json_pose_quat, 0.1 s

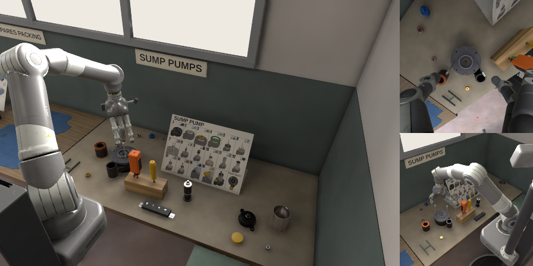R 592 162 232, 0 -1 -100, -70 -72 1, 118, tips 0 -72 176, 30 124 158, 0 69 178, -30 124 157. Base. Camera -296 -571 1029, 76 28 -59, 37 -93 4
{"arm": {"position": [0.592, 0.162, 0.232], "rotation": [0.004, 0.926, -0.377, 0.002], "gripper": 0.118, "thumb": [0.000, -0.072, 0.176], "index": [0.030, 0.124, 0.158], "middle": [0.000, 0.069, 0.178], "ring": [-0.030, 0.124, 0.157]}, "base": [0.000, 0.000, 0.000]}

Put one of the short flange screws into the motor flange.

{"arm": {"position": [0.588, 0.155, 0.238], "gripper": 0.101, "thumb": [0.000, -0.061, 0.176], "index": [0.030, 0.124, 0.157], "middle": [0.000, 0.060, 0.178]}}
